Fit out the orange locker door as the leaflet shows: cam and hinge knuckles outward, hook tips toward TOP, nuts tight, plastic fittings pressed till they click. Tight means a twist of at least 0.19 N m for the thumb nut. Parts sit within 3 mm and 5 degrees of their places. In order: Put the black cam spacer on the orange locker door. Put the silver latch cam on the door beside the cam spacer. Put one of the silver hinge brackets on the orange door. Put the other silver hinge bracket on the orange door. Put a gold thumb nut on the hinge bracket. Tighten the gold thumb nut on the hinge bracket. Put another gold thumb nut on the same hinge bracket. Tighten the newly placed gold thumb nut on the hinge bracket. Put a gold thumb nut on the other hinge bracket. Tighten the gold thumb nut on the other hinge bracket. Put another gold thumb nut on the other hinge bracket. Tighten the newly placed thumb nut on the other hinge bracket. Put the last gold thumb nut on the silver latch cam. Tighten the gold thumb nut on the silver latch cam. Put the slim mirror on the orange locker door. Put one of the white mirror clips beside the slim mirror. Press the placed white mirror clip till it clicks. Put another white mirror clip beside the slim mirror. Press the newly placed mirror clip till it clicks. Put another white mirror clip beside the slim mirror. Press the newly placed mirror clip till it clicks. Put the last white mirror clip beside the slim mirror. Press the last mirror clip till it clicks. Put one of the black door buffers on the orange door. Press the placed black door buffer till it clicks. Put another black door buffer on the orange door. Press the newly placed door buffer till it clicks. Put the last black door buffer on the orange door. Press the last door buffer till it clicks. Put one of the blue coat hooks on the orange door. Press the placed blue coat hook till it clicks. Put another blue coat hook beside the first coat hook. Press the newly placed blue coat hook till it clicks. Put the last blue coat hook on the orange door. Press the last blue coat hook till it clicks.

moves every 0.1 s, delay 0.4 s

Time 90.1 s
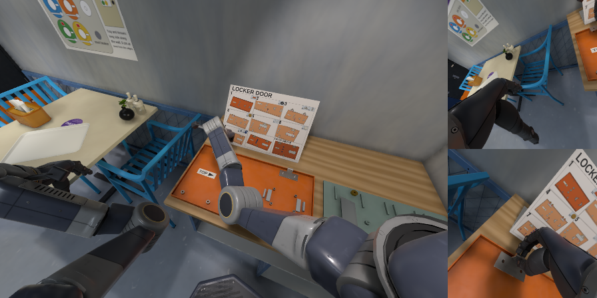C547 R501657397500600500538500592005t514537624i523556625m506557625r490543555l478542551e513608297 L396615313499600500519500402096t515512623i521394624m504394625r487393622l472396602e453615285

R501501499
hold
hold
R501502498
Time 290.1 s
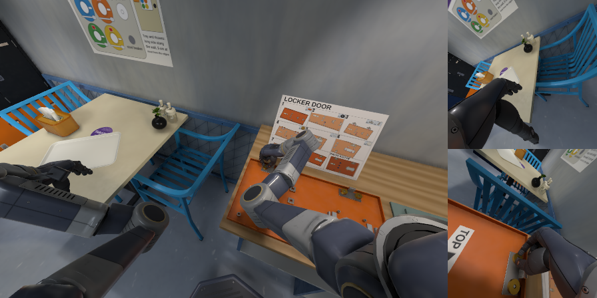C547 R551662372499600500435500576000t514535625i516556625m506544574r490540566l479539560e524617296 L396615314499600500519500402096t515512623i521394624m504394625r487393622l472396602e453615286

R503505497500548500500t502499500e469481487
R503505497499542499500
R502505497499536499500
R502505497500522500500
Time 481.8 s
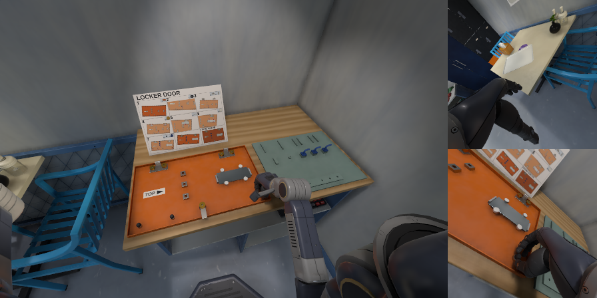C547 R540660335500600500475500597016t515531624i524562626m505561625r490542557l478542551e554639239 L350615218500600499597500475096t515512623i521394624m504394625r487393622l472396602e394575280

R502510499r500499505l501499504
R501511499r500500502
R501513497499500499500r500500502
R502515496i500503501l500500501
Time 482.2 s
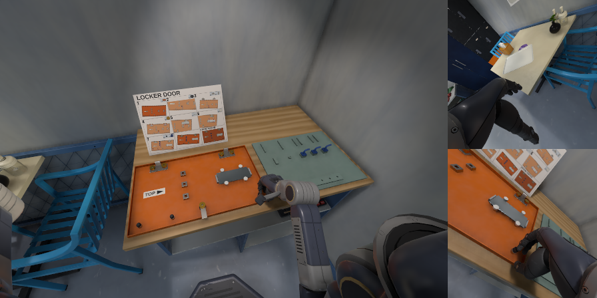C547 R543660331500600500475500597022t514528624i524565626m506565625r490541562l478539556e554638236 L350615218500600500597500475096t515512623i521394624m504394625r487393622l472396602e393575280

R502515496i500504501
Ri501505501
Ri501506502
hold
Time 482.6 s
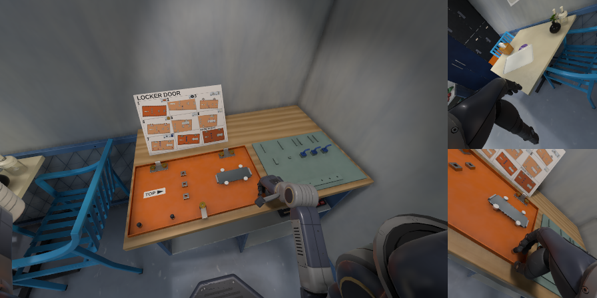C547 R543662333499600503475497597020t514528624i523562624m506565625r490540566l479539559e555638234 L350615219500600500597500475096t515512623i521394624m504394625r487393622l472396602e394576281

R503511496t501495500i501512503m500505500
R502500497t501494500i501515503m500506500
R503487500i501516502
R509479510t500498500i500513501
R518477518i500498499m500501500
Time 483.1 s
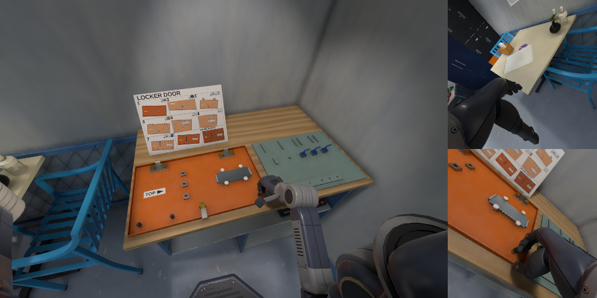C547 R543662333499600503475496597021t514528624i523563624m506565625r490541566l478539560e555638234 L350615219500600500597500475096t515512623i521394624m504394625r487393622l472396602e394576281

R530481528i500493499
R540486538
R547492545
R550496548
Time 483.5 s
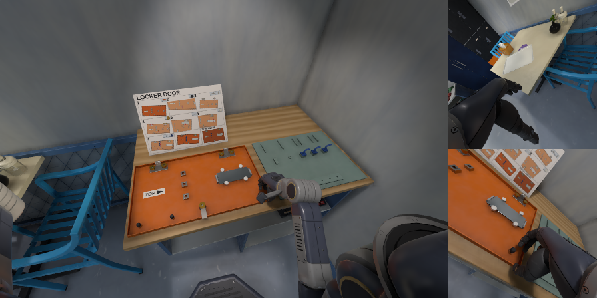C547 R545657333500600500475500597037t515523624i524579626m506571625r490541566l478539560e553639239 L350615218500600499597500475096t515512623i521394624m504394625r487393622l472396602e394575280

R551498548500501500500
R550499547
R548501546
R546503544501501499500
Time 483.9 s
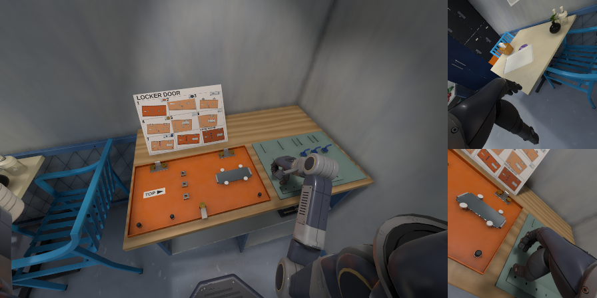C547 R564650352500600500474500597034t515522624i524572625m507571625r490541566l478539560e549637271 L350615218500600499597500475096t515512623i521394624m504394625r487393622l472396602e394575280

R541508539
R535513533
R529515527
R523515522
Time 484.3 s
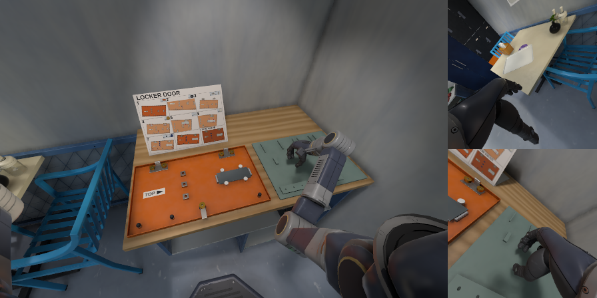C547 R585650373499600499475501597034t515522624i524572625m507571625r490541566l478539560e557626293 L350615218500600499597500475096t515512623i521394624m504394625r487393622l472396602e393575280

R515516515
R508517507
R503514502
R501509500
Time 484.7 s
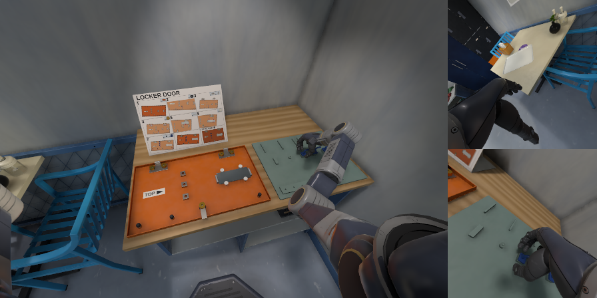C547 R599655386499600499475501597034t515522624i524572625m507571625r490541566l478539560e564618301 L350615218500600499597500475096t515512623i521394624m504394625r487393622l472396602e393575279

R500505499
hold
hold
hold
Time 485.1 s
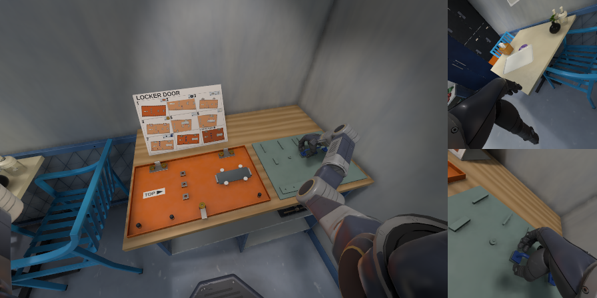C547 R603662391500600500475500597034t515522624i524572625m507571625r490541566l478539560e569614304 L350615218499600499597500475096t515512623i521394624m504394625r487393622l472396602e393575279

hold
hold
R499499499
hold
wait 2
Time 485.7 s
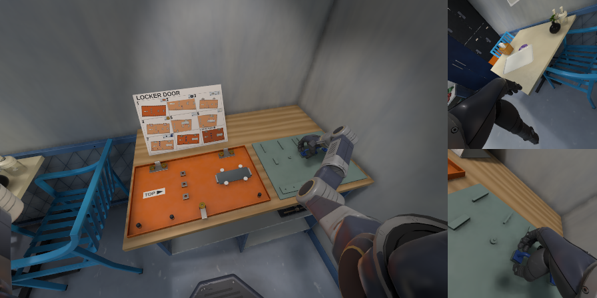C547 R603663391500600500476500597034t515522624i524572625m507571625r490541566l478539560e569614304 L350615218499600499597500475096t515512623i521394624m504394625r487393622l472396602e393575280

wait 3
R500500498500501500500t500504500i500496500m500495500
R499501497
Rt500504500i500496500m500495500
Rt500504500i500496500m500495500
Rt500504500i500496500
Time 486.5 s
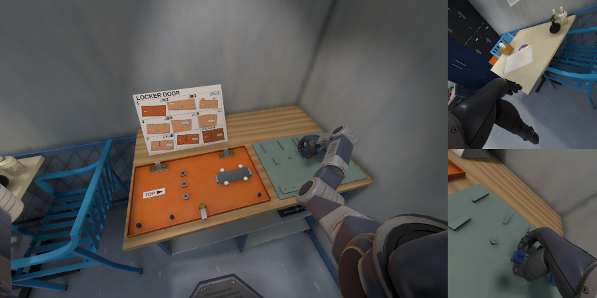C547 R603663390500600500476500597033t515523624i524571625m506570625r490541566l478539560e568614303 L350615218499600499597500475096t515512623i521394624m504394625r487393622l472396602e393575280

Rt500501500i500498500m500499500
Rt500507498i499498499m500497498r500500499l501500499
Rt501515496i499495499m499493497r500500497l501500497
R501498499t502520493i498492497m499490496
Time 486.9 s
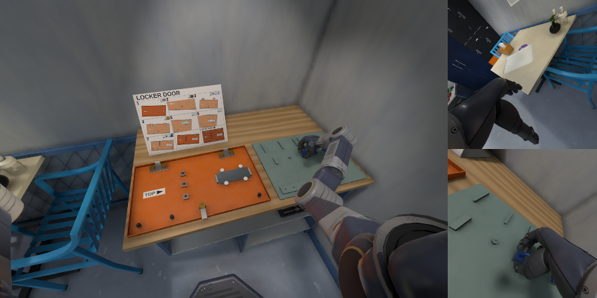C547 R603663390500600500477500597022t515528624i524566625m507565626r490541566l478539560e568615303 L350615218499600499597500475096t515512623i521394624m504394625r487393622l472396602e393575279

R500494499i499491497r500500497l501500497
R498488499t501519494i499489497m500489496r500500497l501500497
R489482497t501518494
R477478495r500500497l500500498
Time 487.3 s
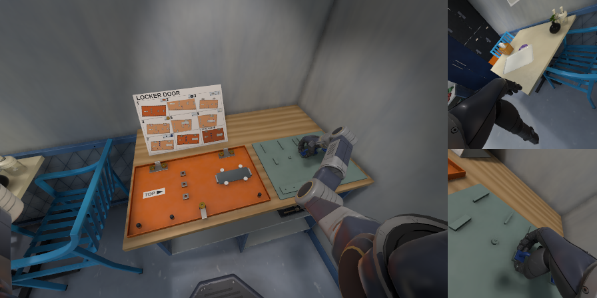C547 R603663390500600500477500597020t516530624i524565625m506564625r490541564l479539558e568615303 L350615218499600499597500475096t515512623i521394624m504394625r487393622l472396602e393575280

R460478492i498491497l500500498e473513493
R446479489r500501497l500500498
R437486487
R432493487r500501498l500501499
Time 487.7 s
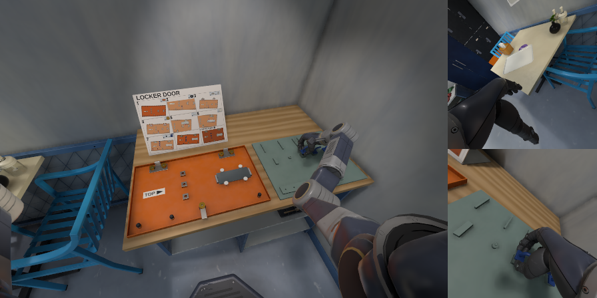C547 R599657389500600500477500597019t515530624i524564625m507564625r490540561l479539555e566616303 L350615218499600499597500475096t515512623i521394624m504394625r487393622l472396602e393575279

R430498486
R430500486500499501500
R430500486r500501499l500501499
R431500487
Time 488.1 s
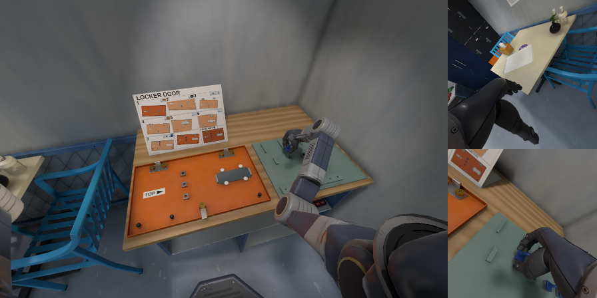C547 R571649384501600500477500597019t515530624i523565625m507564625r490541558l479539552e550625294 L350615218499600499597500475096t515512623i521394624m504394625r487393622l472396602e393575280

R431500487
R430500486r500501499l500501499
R430499486e481500491
R431499486500499501500e480497494
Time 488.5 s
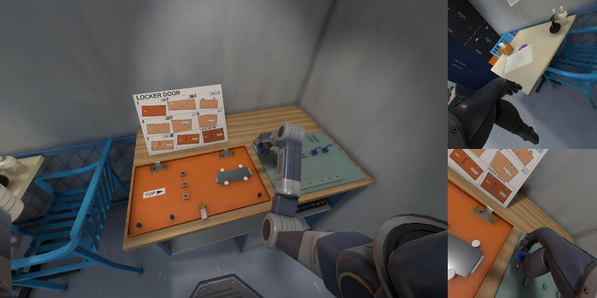C547 R539649378500600500476500597019t515530624i523565625m507564625r490542557l478541551e541630284 L350615218499600499597500475096t515512623i521394624m504394625r487393622l472396602e393575280

R431500487e480495497
R431500487
R433500486500499500500
R436501487
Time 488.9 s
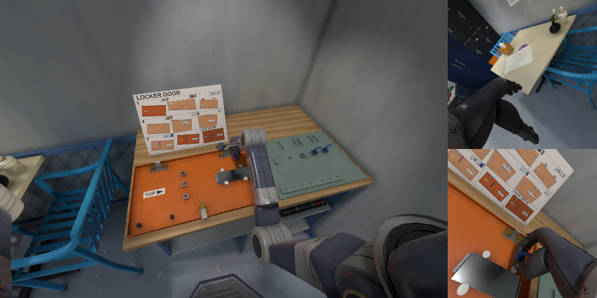C547 R511649373500600500476500597019t515530624i523565625m507564625r490543556l478542550e535631280 L350615218500600499597500475096t515512623i521394624m504394625r487393622l472396602e394575280

R443505489
R451509490
R459511491
R467512492
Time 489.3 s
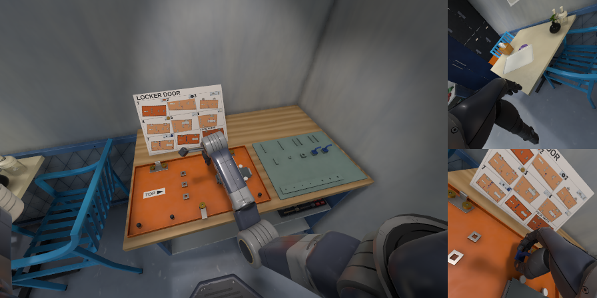C547 R477650367500600500474500597019t515530624i523565625m507564625r490543556l478542550e524627280 L351615218500600499597500475096t515512623i521394624m504394625r487393622l472396602e394575280

R479514495
R490515497
R497513498
R500508499
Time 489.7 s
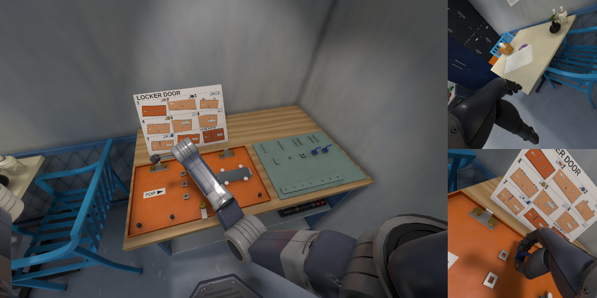C547 R460654364500600500474500597019t515530624i523565625m507564625r490543556l478542550e518624281 L351615218500600499597500475096t515512623i521394624m504394625r487393622l472396602e394575280

R501503500
R502501499
Rt500519494i500491498
hold
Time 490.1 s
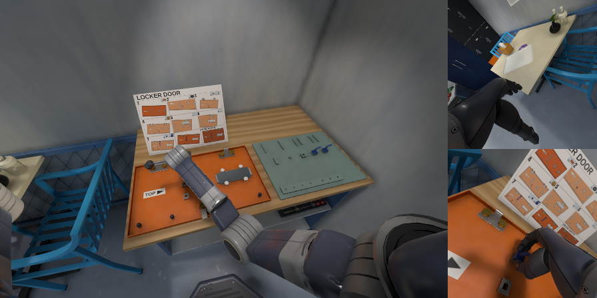C547 R455661363500600500474500597019t515530624i523565625m507564625r490543556l478542550e516622281 L351615218500600499597500475096t515512623i521394624m504394625r487393622l472396602e394575280

hold
hold
R502499500
hold
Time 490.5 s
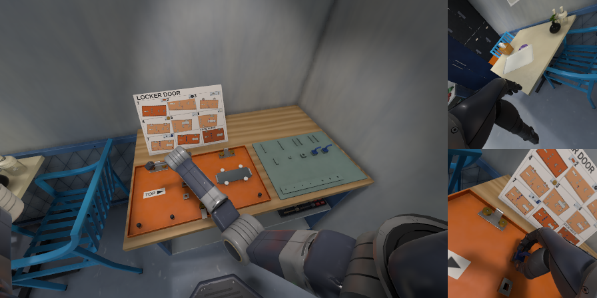C547 R455661363500600500474500597019t515530624i524564625m507564625r490543556l478542550e516623281 L351615218500600499597500475096t515512623i521394624m504394625r487393622l472396602e394575280

hold
hold
hold
hold
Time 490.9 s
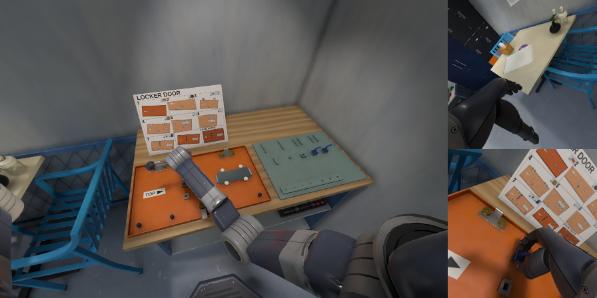C547 R455661363500600500474500597019t514530624i524564625m507564625r490543556l478542550e516623281 L351615218500600499597500475096t515512623i521394624m504394625r487393622l472396602e394575280

hold
R501500499t503519494
R502501499500499500500
R502503499
R501504500
R501504500
R501502499
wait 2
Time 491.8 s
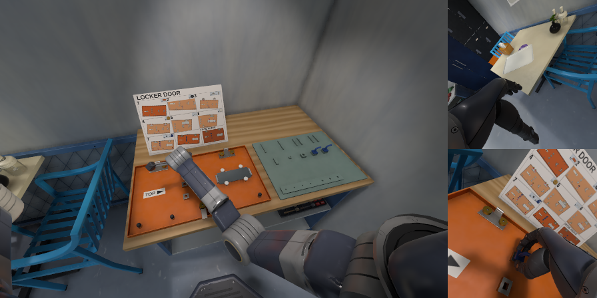C547 R455662363500600500473500596019t515530624i524564625m507564625r490543556l478542550e516623281 L351615218500600499597500475096t515512623i521394624m504394625r487393622l472396602e394575280

R501500499t502515496i499493498m499492497
R501501499t500505499i499498499m500497499
Rt500499500i500501500m500501500
Rt500498500i500502500m500502500
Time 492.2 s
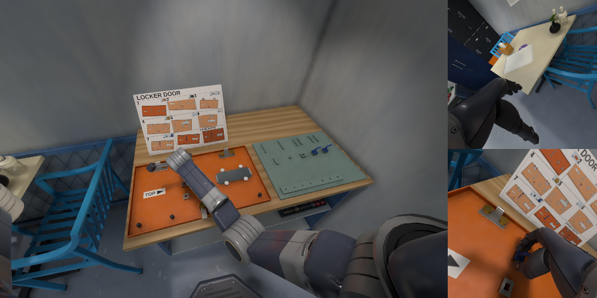C547 R455663363500600500473500596019t515530624i524564625m507564625r490543556l478542550e517623281 L351615218500600499597500475096t515512623i521394624m504394625r487393622l472396602e394575280

R502493499t500497500i500503500m500503500
R502487499500501500500
R501489500m500502500r500500501l500500501
Rr500500503l500499503
